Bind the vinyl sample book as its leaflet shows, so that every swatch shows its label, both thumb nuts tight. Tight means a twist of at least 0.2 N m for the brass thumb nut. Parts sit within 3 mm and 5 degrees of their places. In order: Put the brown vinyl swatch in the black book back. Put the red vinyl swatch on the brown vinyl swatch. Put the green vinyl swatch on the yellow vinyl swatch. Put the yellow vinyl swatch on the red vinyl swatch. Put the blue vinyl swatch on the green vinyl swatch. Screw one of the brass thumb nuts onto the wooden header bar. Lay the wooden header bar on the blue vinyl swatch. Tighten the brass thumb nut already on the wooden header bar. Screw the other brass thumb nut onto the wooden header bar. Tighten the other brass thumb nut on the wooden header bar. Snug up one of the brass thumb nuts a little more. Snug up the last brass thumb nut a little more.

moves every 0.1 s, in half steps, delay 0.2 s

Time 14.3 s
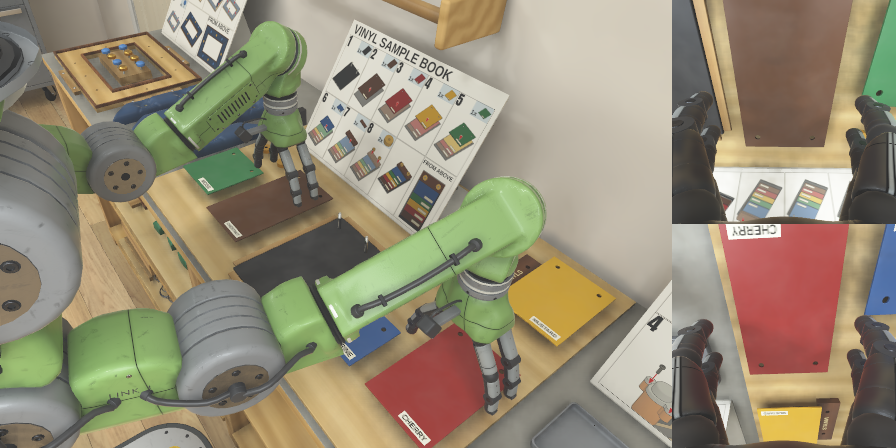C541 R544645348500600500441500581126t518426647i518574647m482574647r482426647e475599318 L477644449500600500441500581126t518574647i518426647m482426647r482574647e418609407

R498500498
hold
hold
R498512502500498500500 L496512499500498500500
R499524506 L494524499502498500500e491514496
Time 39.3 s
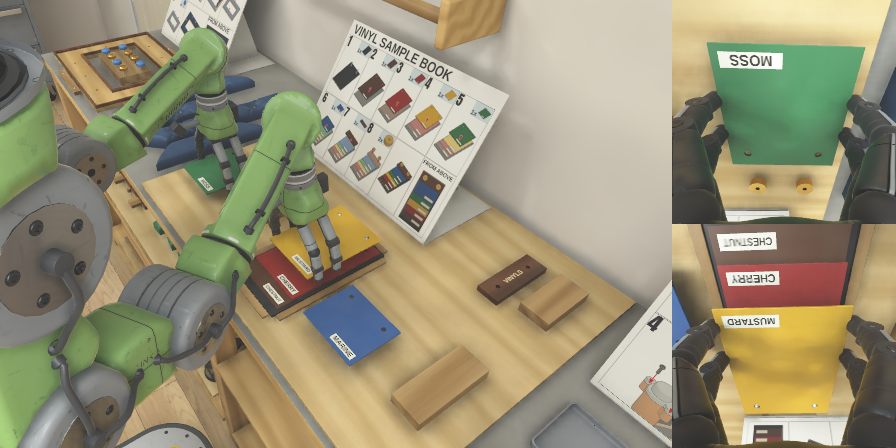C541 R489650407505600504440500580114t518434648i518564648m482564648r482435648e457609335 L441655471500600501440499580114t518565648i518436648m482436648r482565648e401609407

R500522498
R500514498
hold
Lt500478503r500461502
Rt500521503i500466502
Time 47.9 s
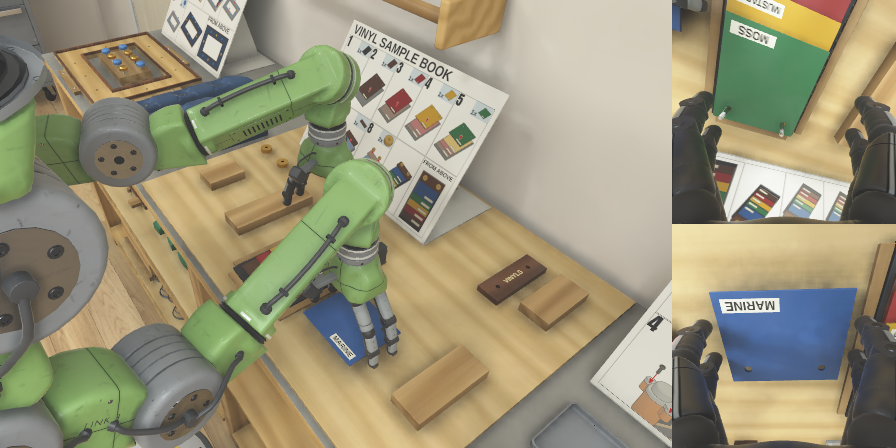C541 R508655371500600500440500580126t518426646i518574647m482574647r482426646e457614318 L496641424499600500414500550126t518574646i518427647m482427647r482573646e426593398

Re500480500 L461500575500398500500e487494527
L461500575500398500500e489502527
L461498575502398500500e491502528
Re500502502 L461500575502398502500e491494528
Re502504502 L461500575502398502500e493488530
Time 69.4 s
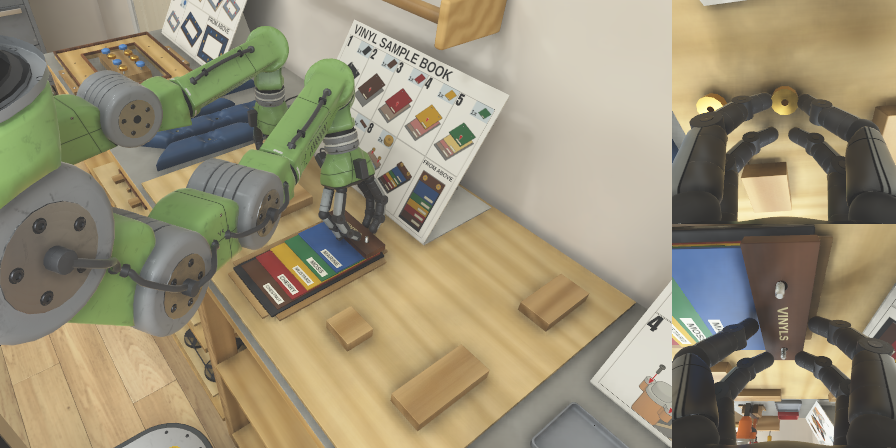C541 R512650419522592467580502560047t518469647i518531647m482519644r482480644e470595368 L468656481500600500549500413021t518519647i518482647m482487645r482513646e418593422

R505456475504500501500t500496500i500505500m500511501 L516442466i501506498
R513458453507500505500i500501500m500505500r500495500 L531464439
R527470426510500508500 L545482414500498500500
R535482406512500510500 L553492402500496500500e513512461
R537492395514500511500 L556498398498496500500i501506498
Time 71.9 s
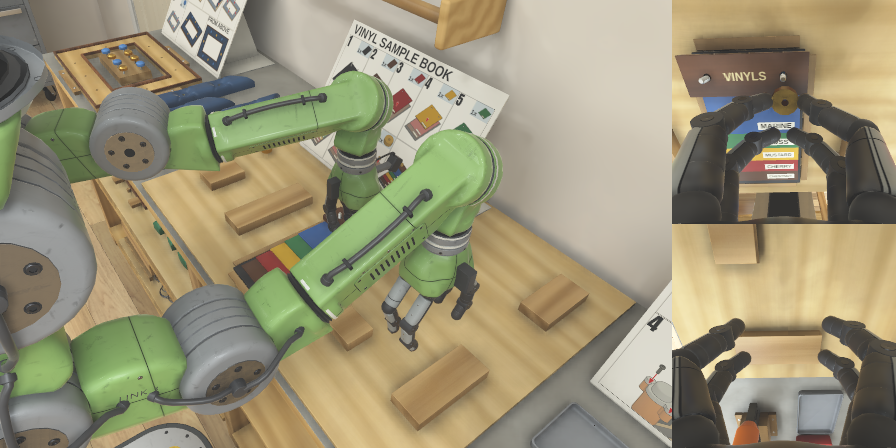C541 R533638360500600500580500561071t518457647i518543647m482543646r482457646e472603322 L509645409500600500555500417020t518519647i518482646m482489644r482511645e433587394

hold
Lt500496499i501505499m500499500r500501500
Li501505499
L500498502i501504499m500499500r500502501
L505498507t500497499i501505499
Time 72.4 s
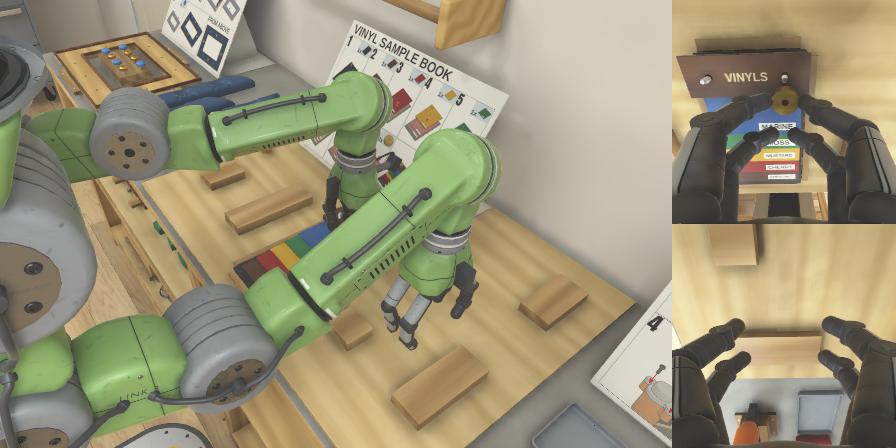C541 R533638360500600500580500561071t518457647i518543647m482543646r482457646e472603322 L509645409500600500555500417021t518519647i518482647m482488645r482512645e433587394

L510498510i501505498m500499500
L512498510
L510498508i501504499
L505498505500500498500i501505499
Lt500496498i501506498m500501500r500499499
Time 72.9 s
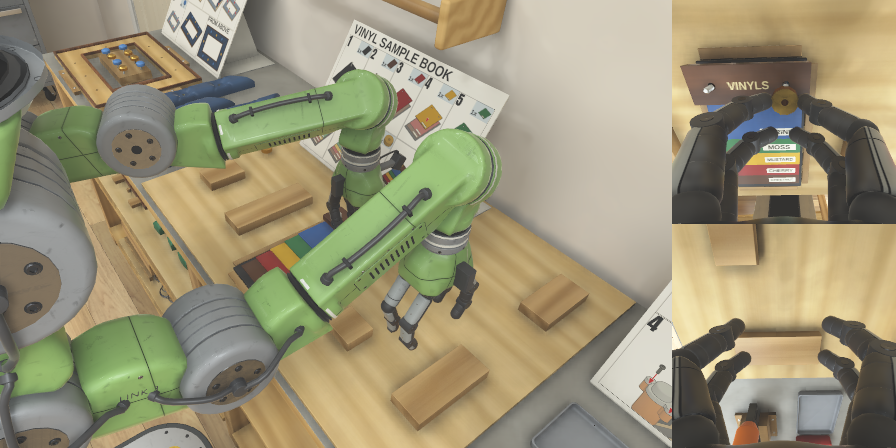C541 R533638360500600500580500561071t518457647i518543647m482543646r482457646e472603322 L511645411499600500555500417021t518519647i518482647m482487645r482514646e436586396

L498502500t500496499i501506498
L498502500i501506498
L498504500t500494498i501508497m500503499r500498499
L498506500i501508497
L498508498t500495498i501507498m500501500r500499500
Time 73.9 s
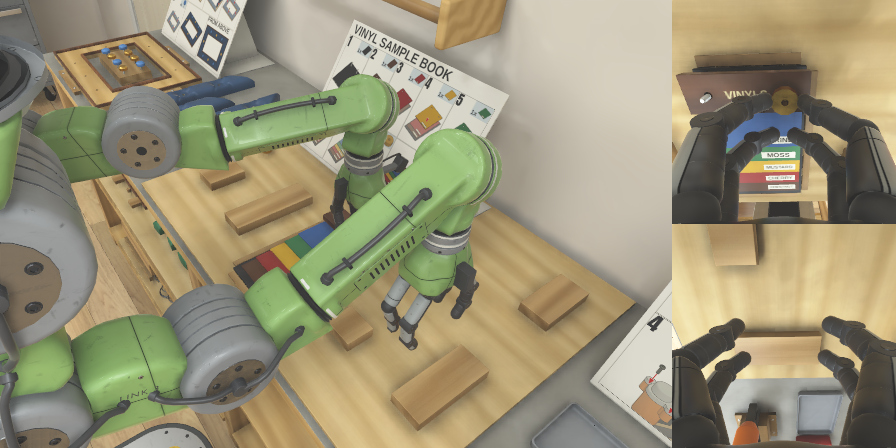C541 R533638360500600500580500561071t518457647i518543647m482543646r482457646e472603322 L512647412500600500555500417020t518519647i518482647m482489645r482511645e436587396

L498500500t500491497i501514495m500507497r500493497
L498504500t500483493i501524489m500517492r500483492
L498506500t500477489i501533483m500524486r500476487
L500506500i501531484m500519489r500481490
Lt500478490i501531485m500518490
Li501531485
L496502503500520500500t500479491i501531485
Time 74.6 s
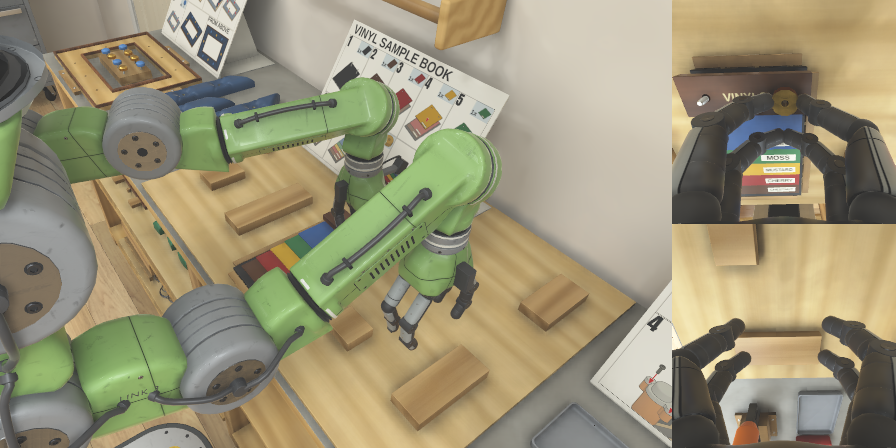C541 R533638360500600500580500561071t518457647i518543647m482543646r482457646e472603322 L512649412500600500555500417018t518517646i518483646m482495642r482505642e436588396

L495502507500554500500
L494502513500586500500
L495502517500608500500
Re502498502 L499502518500620500500i501530485m500517491r500483491e508522511
L503502518500624500500
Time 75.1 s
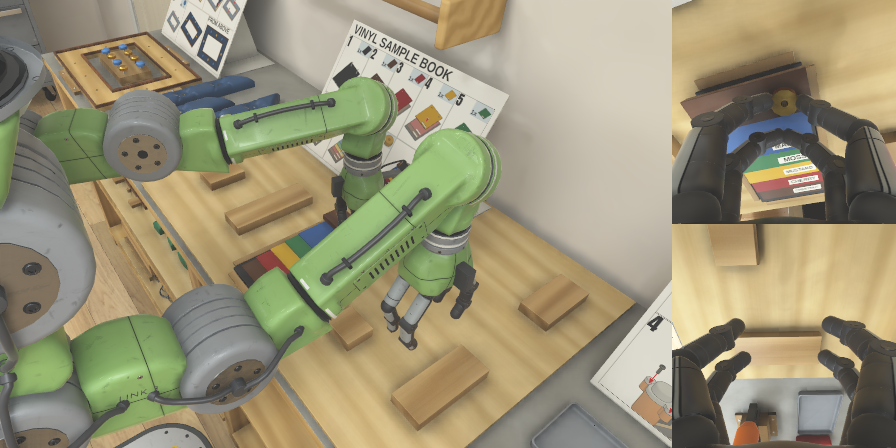C541 R533638360500600500580500561071t518457647i518543647m482543646r482457646e472603322 L511649414500600500516500401018t518517646i518483646m482495642r482505642e436590397

L507502515500624502500
L509500515500622502500
L512502510500622500500t500480491i501529486r500484491
L514502508500624500500i501529486m500516491
L515502503500622500500i501529486
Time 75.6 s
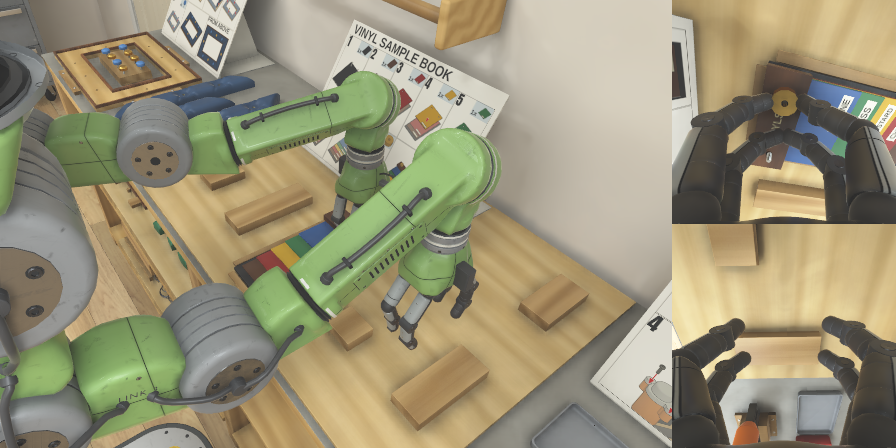C541 R533638360500600500580500561071t518457647i518543647m482543646r482457646e472603322 L513649418500600500420500440018t518517646i518483646m482494642r482505642e439594399

L516502499500622500500t500480492i501529486r500484492
L515502495500622500500
L513502491500624500500
L510502488500622500500
L509502484502622500500
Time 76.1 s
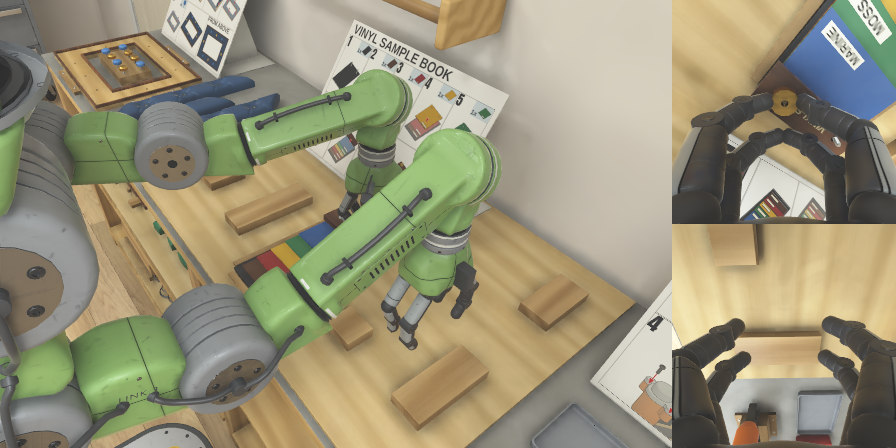C541 R533638360500600500580500561071t518457647i518543647m482543646r482457646e472603322 L518649418500600500410500544018t519517646i518483646m482494642r482505642e444595400

L505502483502622500500t500481492i501528487m500515492r500486492
L501502482500624500500i501527487
L496502480500622500500t500482492i501527488m500514493r500487493
L492502481500622500500i501526488
L489502484500622500500i501526488
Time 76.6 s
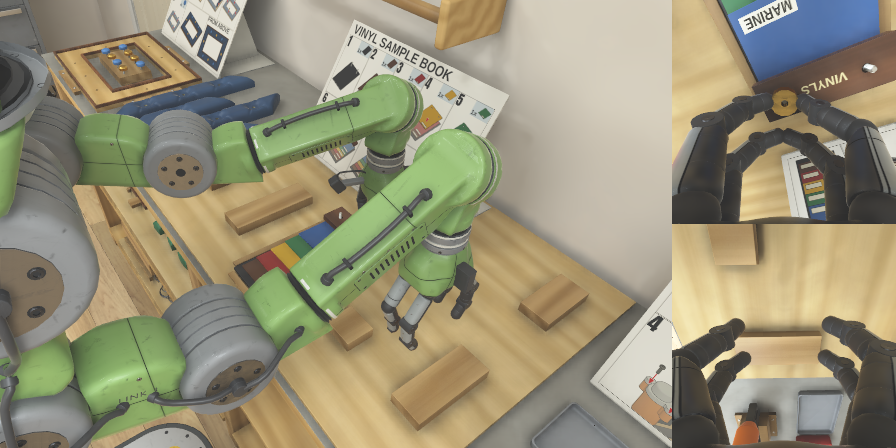C541 R533638360500600500580500561071t518457647i518543647m482543646r482457646e472603322 L521649414500600500498500600018t519517647i518483646m482494643r482505642e446598398

L485502485500624500500i501526488
L481502487500622500500
L480502492498622500500
R498500500 L479502496500622500500
L477502498500622500500
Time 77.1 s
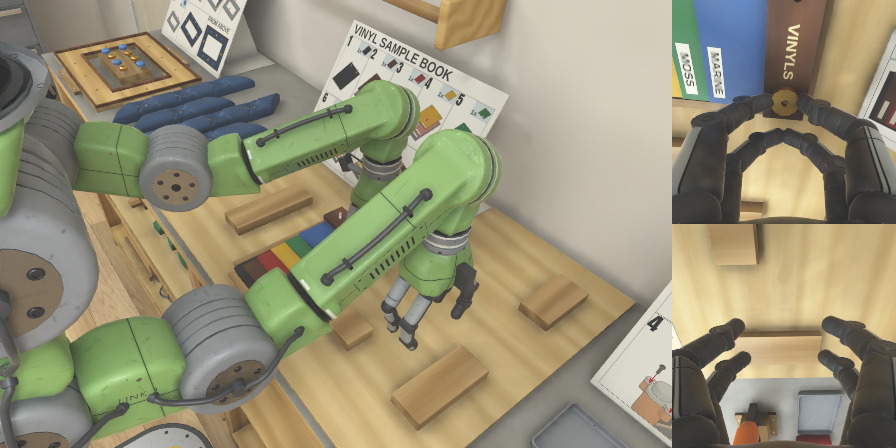C541 R533638360500600500580500561071t518457647i518543647m482543646r482457646e472603322 L519649411501600501582499558018t519517647i518483646m482494643r482505642e444603396

L478502502500616500500
L481502506500604502500
L487502505500576502500
L493502503500538500500i501526488
R498498500 Li501526488
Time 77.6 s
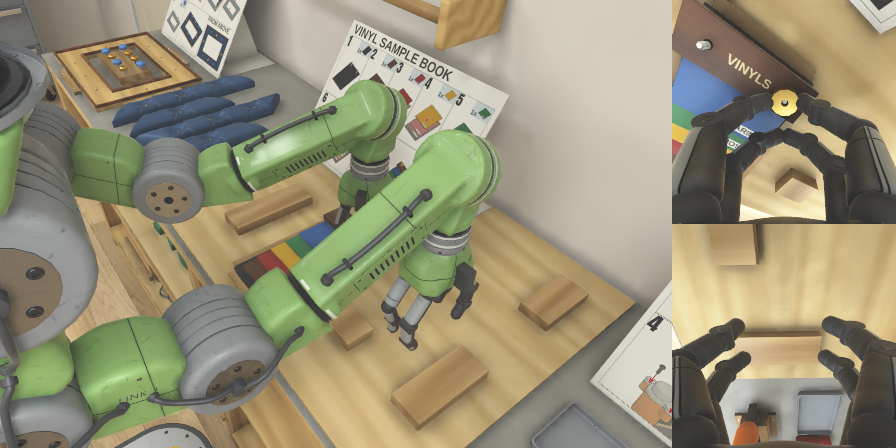C541 R533638360500600500580500561071t518457647i518543647m482543646r482457646e472603322 L514649410501600500588500453018t519517646i518483646m482494643r482505642e441608396

Li501526488
Li501526488
Lt500491497i501514495m500507497r500493497
Lt500501500i500501500m500501500r500499500
Li500499500m500499500r500501500
Lt500501500i500499500m500499500r500501500
L500502498498478502500t500502500i500498500m500498500r500502500
L505500495498446502500t500502500i500498500m500498500r500502500
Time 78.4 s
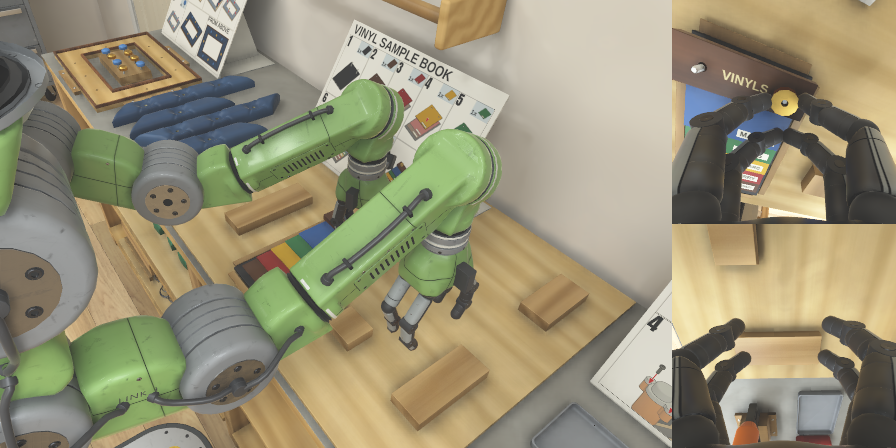C541 R533638360500600500580500561071t518457647i518543647m482543646r482457646e472603322 L513649411501600500583499444021t519519647i518482647m482493644r482506643e440608396

L511498496500414500500t500506500i500494500m500489502r500512502
L514496497500394500500m500487502r500513502
L515496501500382500500t500503500i500497500m500488502r500512502
L515496503500380500500t500499500r500508502
L514498508500380500500m500496501
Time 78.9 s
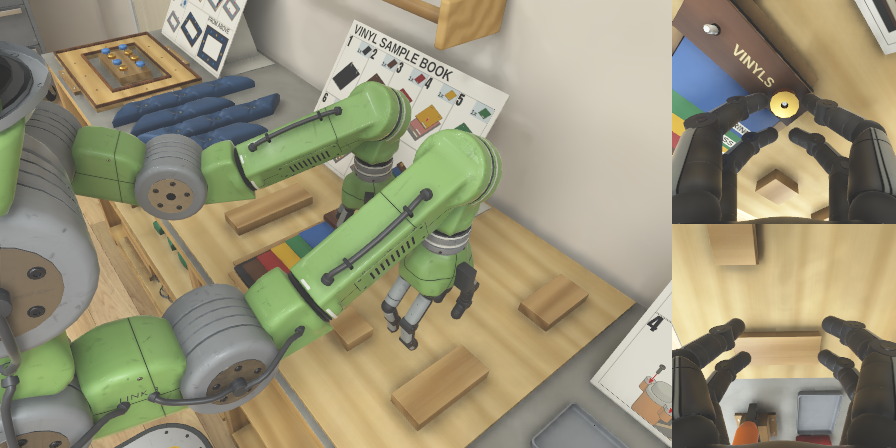C541 R533638360500600500580500561071t518457647i518543647m482543646r482457646e472603322 L516649410500600499600501506033t519525647i518476647m482482645r482518645e443604396

L512498512500378498500
L509498515500378498500
L507498515500380500500r500501500e506484509
L503498516500380500500e508490509
Re502502502 L499498518500378500500e502486508
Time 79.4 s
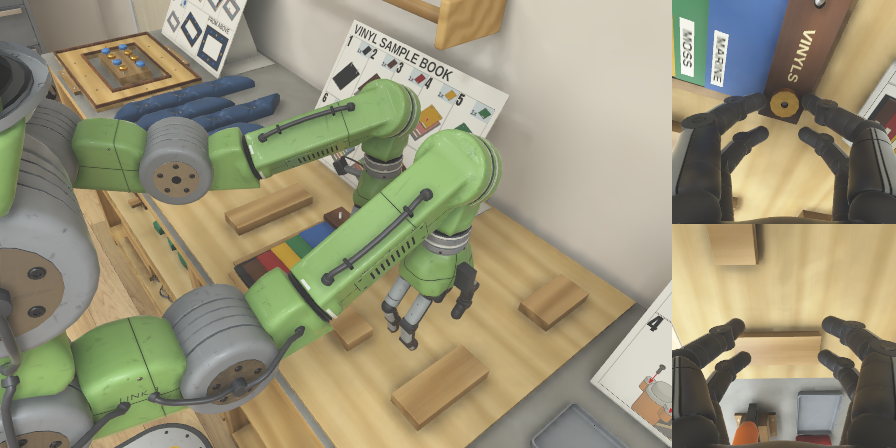C541 R533638360500600500580500561071t518457647i518543647m482543646r482457646e472603322 L520649413500600499541501591032t519524647i518476647m482477646r482523647e445598398

L494498520500378500500
L489498518500378500500m500499500
L487500515500380500500
L486498511500380500500
L481498508500380500500
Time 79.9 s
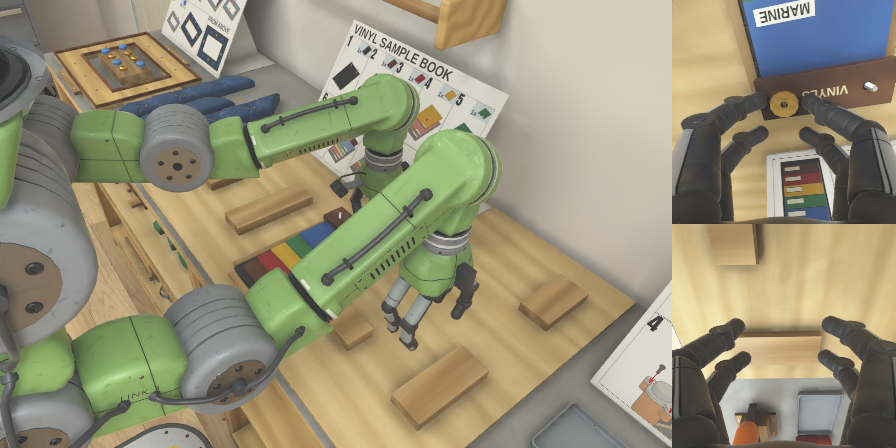C541 R533638360500600500580500561071t518457647i518543647m482543646r482457646e472603322 L520649417501600500438500579032t519524647i518476647m482476646r482524647e444594399

L481498506500378500500
L478498502500380500500
Re502502502 L479498498500380500500e487492496
L480498494500380500500
L482498489500378500500
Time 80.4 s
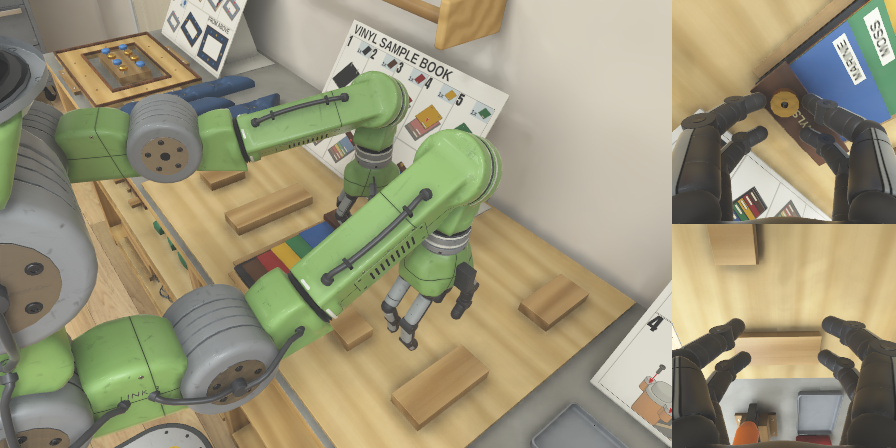C541 R533638360500600500580500561071t518457647i518543647m482543646r482457646e472603322 L515649419500600501401501483032t519524647i518476647m482476646r482524647e440591399

L485498487500378500500
L487500484500378500500e495498495
L491498483500386500500e497502494
L495498485500398500500e501502496
L498498488500426500500e504502497
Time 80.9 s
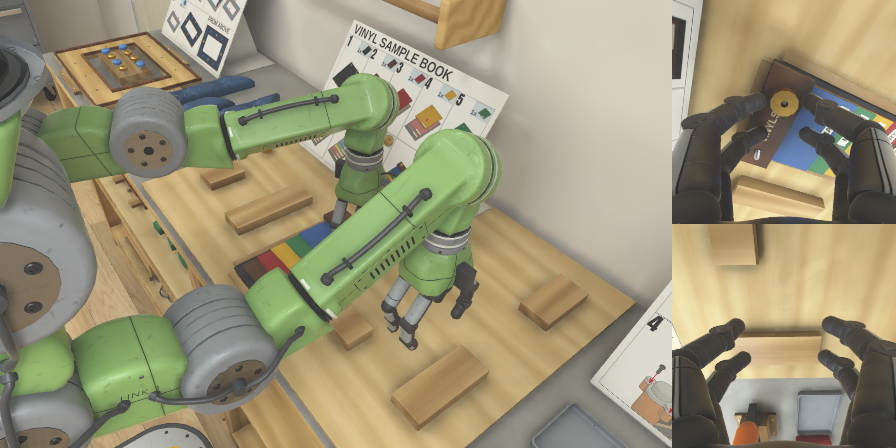C541 R533638360500600500580500561071t518457647i518543647m482543646r482457646e472603322 L512649416500600501469501405032t519524647i518476647m482476646r482524647e437590397

L497500494498462500500
hold
L498498500
hold
hold
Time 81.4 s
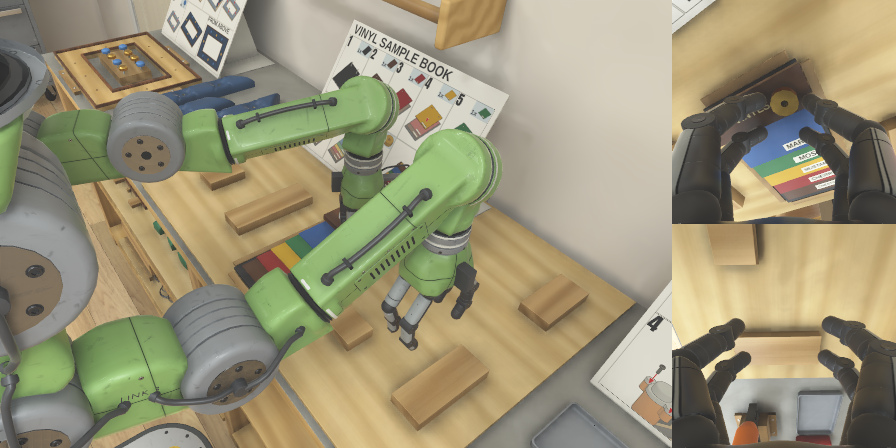C541 R533638360500600500580500561071t518457647i518543647m482543646r482457646e472603322 L512649414499600500513500401032t519524647i518476647m482476646r482524647e437590397

L498496500t500497500i500503500m500502500r500497500
Lt500491500i500508500m500508500r500492500
Lt500494500i500511500m500511500r500489500
Lt500494500i500505500m500504500r500495500
L498500498502502500500t500500499i500500499m500505500r500495500
L498500500502508500500t500492497i500509496m500506497r500493497
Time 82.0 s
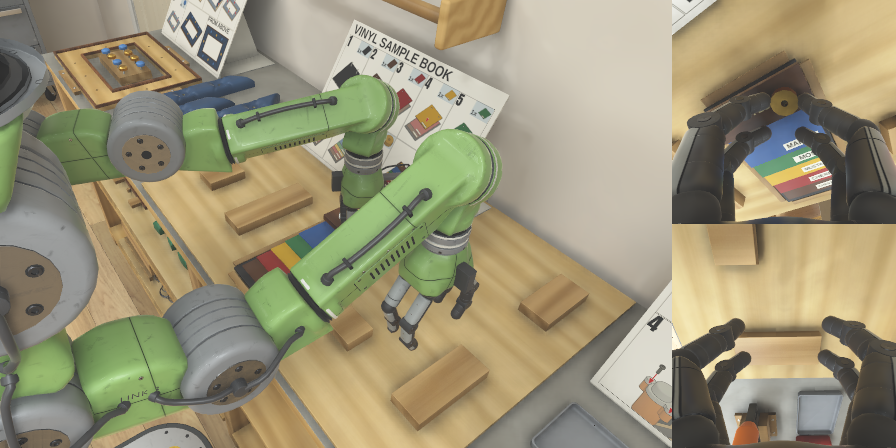C541 R533638360500600500580500561071t518457647i518543647m482543646r482457646e472603322 L512649414499600500512500401021t519519647i518482647m482483646r482516647e437589397

L497500505500536498500t500484493i500523490m500519491r500481491
L498498511500568498500t500477489i500534483m500528484r500472484
L501498514500596500500t499477489m500523487r500478487
L505498515500614500500t499478490i500532484m500518491r500482490
L509498515500620500500i500531485e516518509
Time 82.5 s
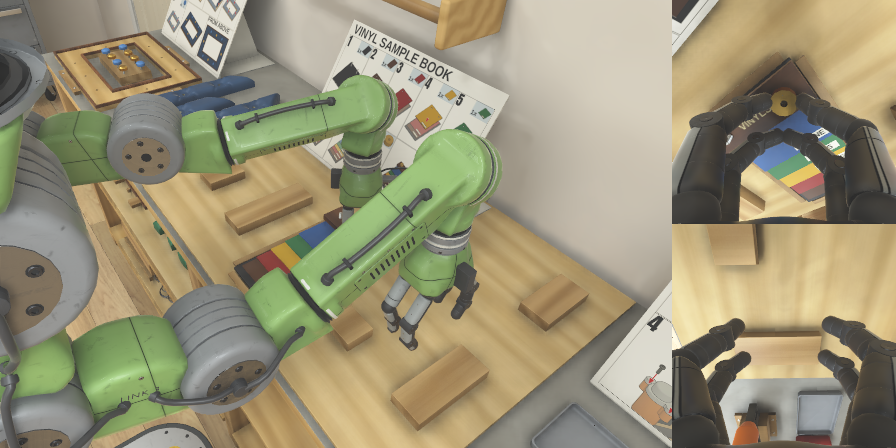C541 R533638360500600500580500561071t518457647i518543647m482543646r482457646e472603322 L512649415500600500479500402018t519516646i518483646m482494642r482505642e437591397

L511498514500622500500t500479491m500517492r500483491
L512498510500622500500i500530486m500516492r500484491
L516498507500620500500t500480491i500529486
L516498501500620498500t500480491i500528487m500515492r500485492
L516498499500620498500t500481491m500514492
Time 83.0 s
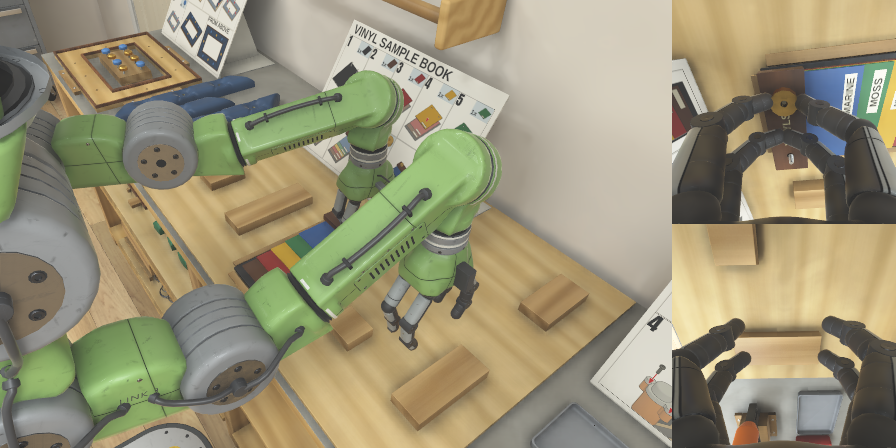C541 R533638360500600500580500561071t518457647i518543647m482543646r482457646e472603322 L515649419500600500404500472018t518516646i518483646m482495642r482505642e441595399

L515498493500622498500t500481492i500527488m500514493r500486493
L513498491500622500500m500513493
L512498488500620500500
L507498484500620500500t500482492i500526488r500487493
L505498483500620498500
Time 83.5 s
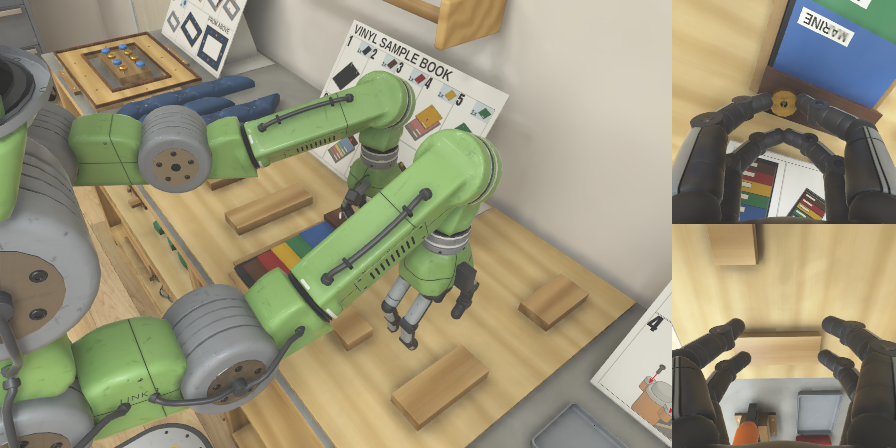C541 R533638360500600500580500561071t518457647i518543647m482543646r482457646e472603322 L519649418500600500430500571018t518516646i518482646m482495642r482505643e445597399

L501500482500620498500m500512494
L496498480500620500500
L492498481500622500500
L489500484500622500500
L485500487500620500500
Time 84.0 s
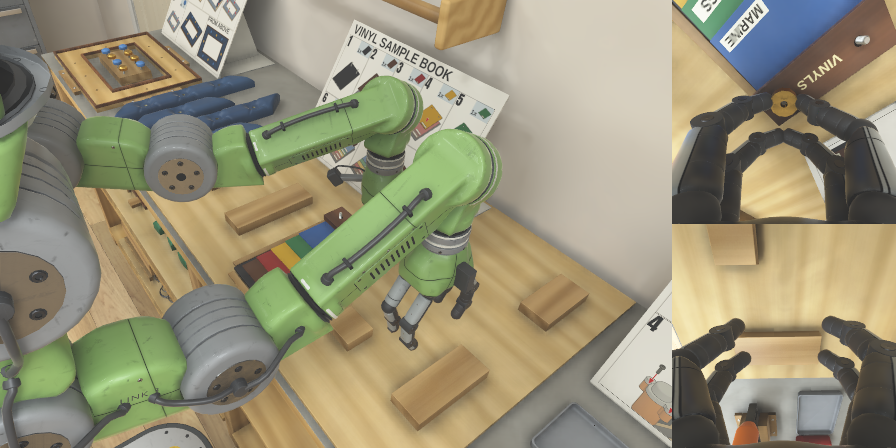C541 R533638360500600500580500561071t518457647i518543647m482543646r482457646e472603322 L520649413500600500529500596018t518517646i518483646m482495642r482505643e446600397

L484500489500620500500
L480498492500620500500t500483493i499525489
L479498496500622500500
L480500500500618500500
L482500503500608500500
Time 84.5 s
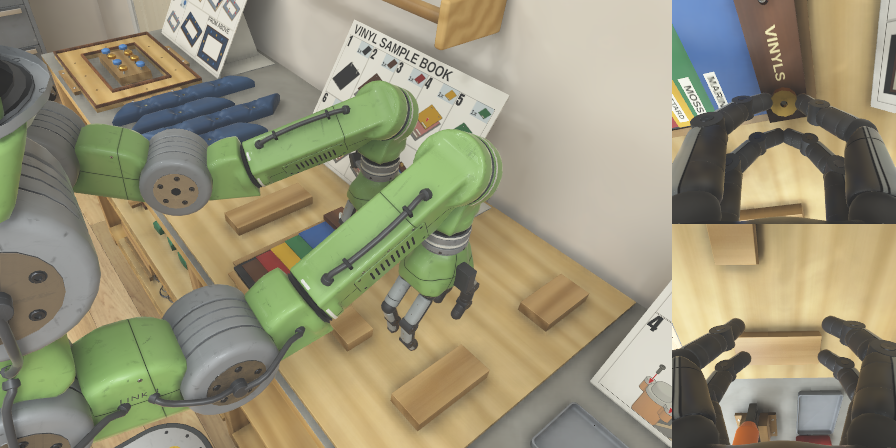C541 R533638360500600500580500561071t518457647i518543647m482543646r482457646e472603322 L517649410500600500598500519018t519517646i518483646m482495642r482505643e443605396

L485498505500592500500
L491498504498556500500
hold
L498498500500504500500i499525489m500511494r500488494
Li499525489
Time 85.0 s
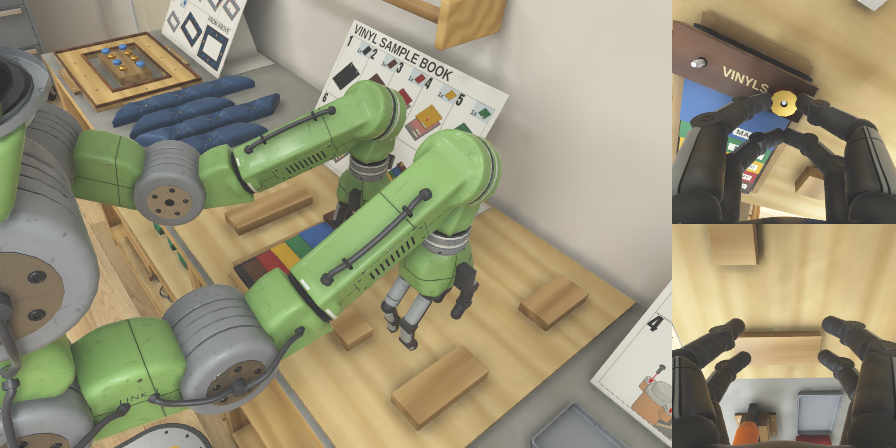C541 R533638360500600500580500561071t518457647i518543647m482543646r482457646e472603322 L514649410500600500585500447018t519517646i518482646m482495642r482505643e441608396

Li499525489
Lt500487495i499519493m500509496r500491496
L498498500500498500500t500496499i500507498m500503499r500497499
Lt500501500i500499500m500499500r500501500
Lt500501500i500499500m500499500r500501500
L498500500500494500500t500502500i500498500m500498500r500502500
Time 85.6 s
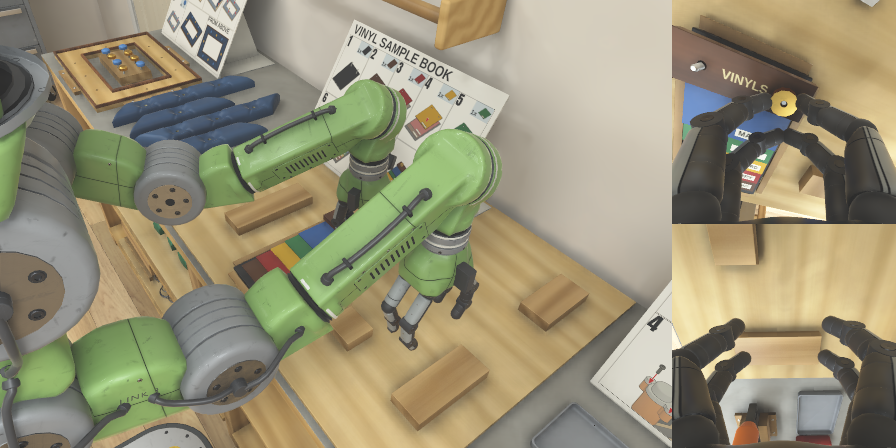C541 R533638360500600500580500561071t518457647i518543647m482543646r482457646e472603322 L514649410500600500585500447019t519517647i518482647m482494643r482506643e441608396

L502500498500466500500t500502500i500498500m500498500r500502500
L507500497500434500500t500505500i500495500m500492501r500508501
L511498496500408500500t500505499m500488502r500512502
L514496497500394500500t500503500i500498500m500488503r500512503
L513498502500386500500t500501500m500491502r500509502
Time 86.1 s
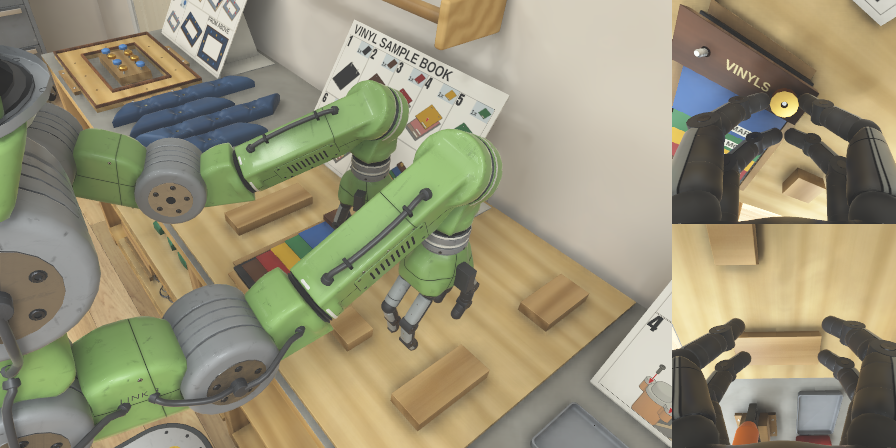C541 R533638360500600500580500561071t518457647i518543647m482543646r482457646e472603322 L515649410499600500595501468026t519521647i518479647m482490643r482510643e442607396

L513498506502386498500r500506501
L512498510502386500500m500497501
L510498510500386500500
L507498513500386500500
L505498515500386498500e506486509
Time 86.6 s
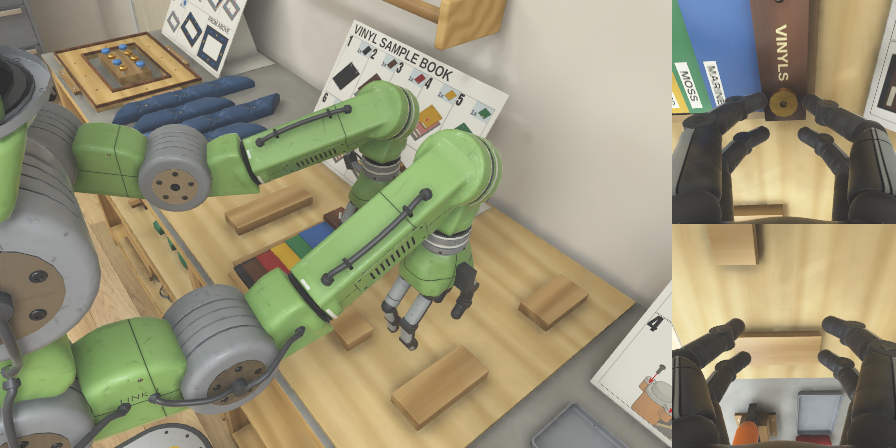C541 R533638360500600500580500561071t518457647i518543647m482543646r482457646e472603322 L519649411499600500572500569032t519524647i518476647m482477646r482523646e445600397

L501498518500386498500m500499500e506492509
L499498516500386500500
L495498517500386500500
L491498516500386500500
L487498515500386500500
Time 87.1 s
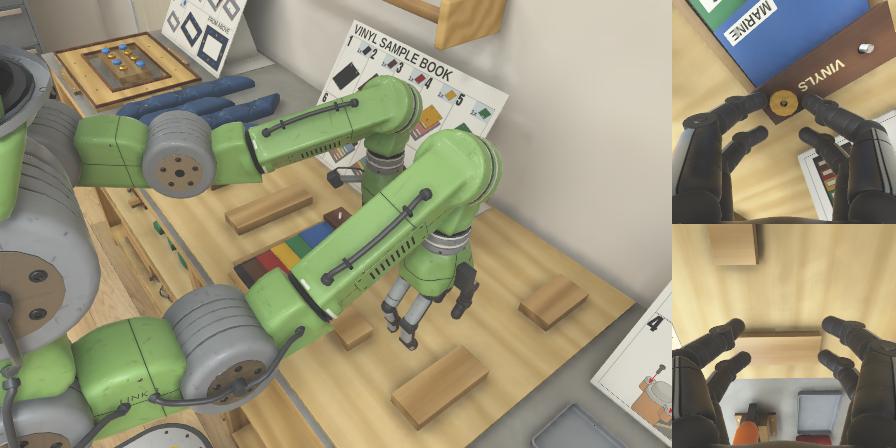C541 R533638360500600500580500561071t518457647i518543647m482543646r482457646e472603322 L520649415500600500478500598032t519524647i518476647m482476647r482524646e446596399

L486498511500386500500
L483500509500386500500
L481498508500386500500
L480498504500386500500
L480498500500386500500e485494499
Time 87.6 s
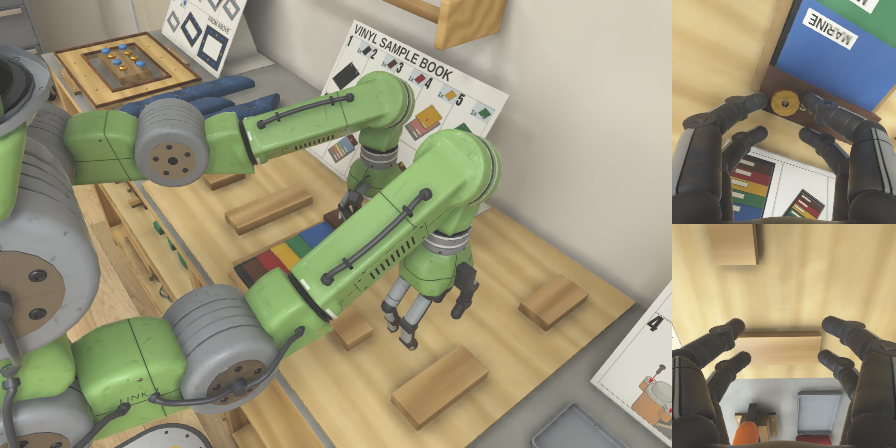C541 R533638360500600500580500561071t518457647i518543647m482543646r482457646e472603322 L517649419500600500405500532032t519524647i518476647m482476647r482524646e442593400

L481498496500386500500
L482498491500386500500
L484498489500386500500
L485498487500386500500e491490494
L489498484500386500500e495500495
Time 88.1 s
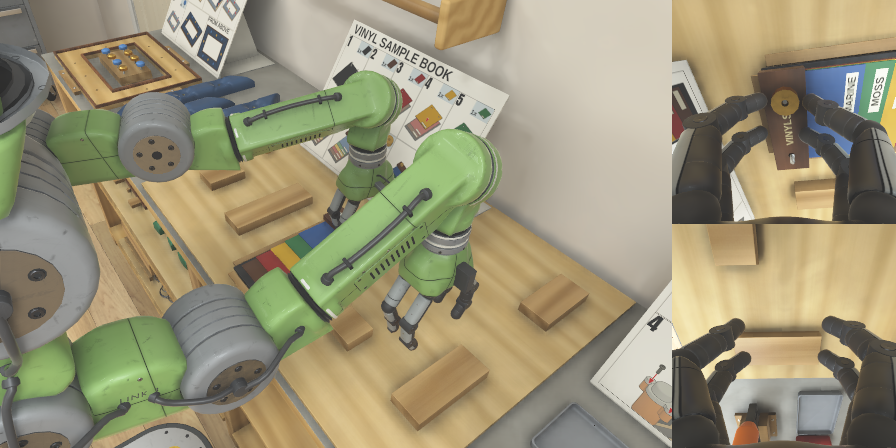C541 R533638360500600500580500561071t518457647i518543647m482543646r482457646e472603322 L513649418500600500423500436032t519524647i518476647m482476647r482524646e438590398

L493500483500388500500e497502494
L497498484500396500500e501504496
L497498486498412500500
L498498492500446500500
L497498496500480500500
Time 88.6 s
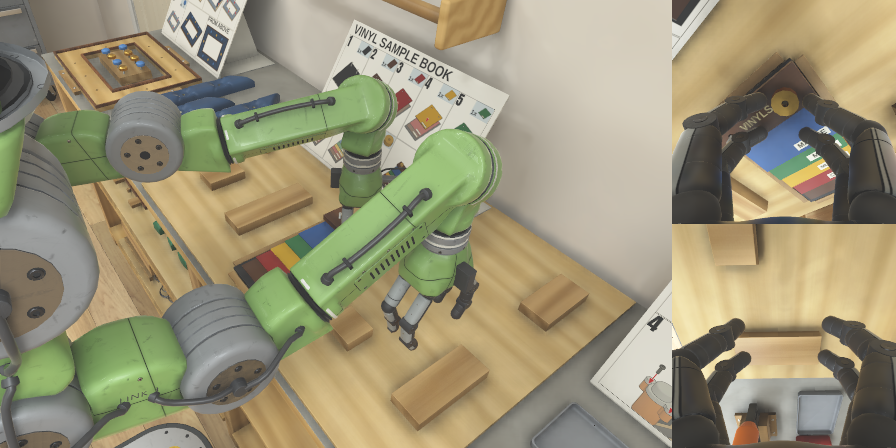C541 R533638360500600500580500561071t518457647i518543647m482543646r482457646e472603322 L512649414500600500510500400032t519524647i518476647m482476647r482524646e436590396

hold
hold
Lt500497500i500504500m500503500r500498501
Lt500491500i500506500m500508500r500493501
L498500500m500511500r500490500
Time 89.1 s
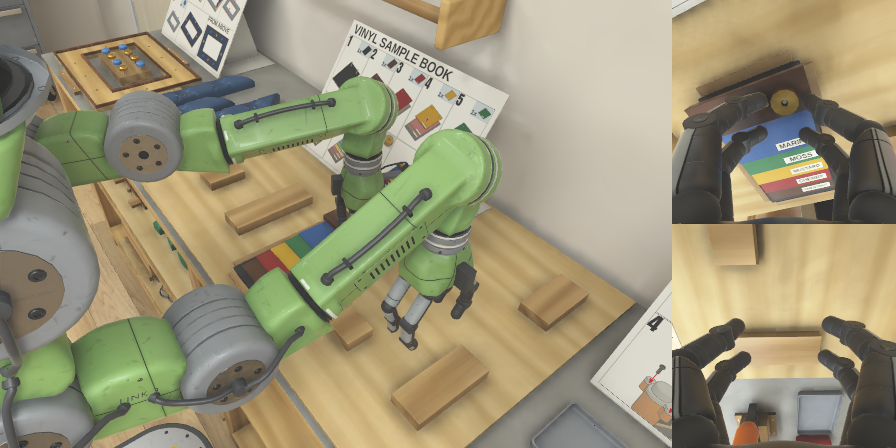C541 R533638360500600500580500561071t518457647i518543647m482543646r482457646e472603322 L512649413500600500525500403030t519524647i518477647m482476647r482523646e436589396

Li500506500m500505500r500494500
L496500501t500500499i500501500m500505500r500495500
L496500501500506500500t500489495i500514494m500511495r500488495
L497500507500534500500t500480491i500526487m500523488r500477488
L496498511500566500500t500476489i500531484m500526485r500474485
